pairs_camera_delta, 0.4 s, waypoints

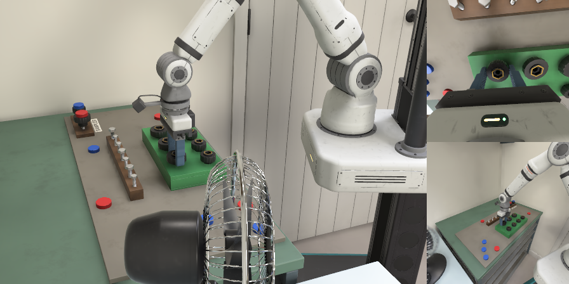R -92 34 1242, -1 90 45, -36 -42 83, 49. Camera 658, 1 -89 -45

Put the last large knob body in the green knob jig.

position x=+0 y=+1 z=+1 grip=+15
